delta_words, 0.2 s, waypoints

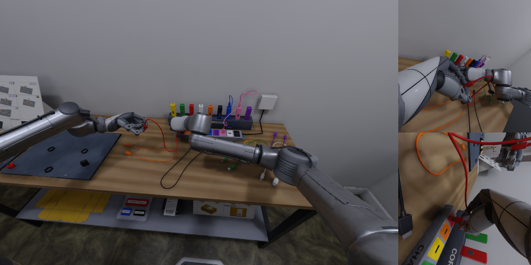R -93 492 586, 4 64 77, -100 0 6, 3, tips 16 37 134, 18 64 136, 7 49 67, -11 47 60. L -223 397 453, 89 34 -31, -33 0 -94, 0, tips 18 -40 122, 20 -62 123, 7 -48 68, -11 -46 61. Base. Head 4 42. Camera 557, 0 68 74, 100 0 0

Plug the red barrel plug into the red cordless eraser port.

R down 5 tipaway 0 close 3t505537483i506465481m500499501r500499500 L right 0t501491497i501509496m500500500r500501500 B500500500 E496500
